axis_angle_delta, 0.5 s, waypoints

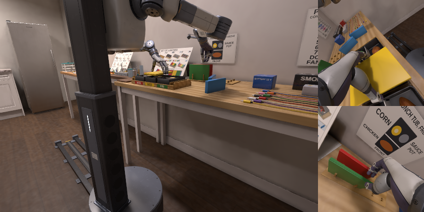R 693 -217 1020, 0 0 -100, 99 -17 0, 22, tips 15 29 125, 23 65 126, 6 65 125, -10 40 66, -21 39 60. L 437 33 946, -9 -2 -100, 19 98 -4, 96, tips 15 19 119, 21 -113 120, 4 -112 122, -12 -112 119, -28 -104 102. Base. Camera -541 -670 1069, 77 56 -30, 58 -82 -4

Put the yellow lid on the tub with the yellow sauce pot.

right position: 0.0 0.0 0.0; rotation: 0.74 0.52 -0.43 0.1; gripper: 2.2; thumb: 0.0 0.0 0.0; index: 0.0 0.0 0.0; middle: 0.0 0.0 0.0; little: 0.0 0.0 0.0
left position: 0.1 0.0 -1.6; rotation: -0.57 -0.05 -0.82 0.5; thumb: 0.0 -0.2 0.1; index: 0.0 0.2 0.1; middle: 0.0 0.1 0.1; ring: 0.0 0.1 0.0; little: 0.0 0.0 0.0
base: 0.0 0.0 0.0
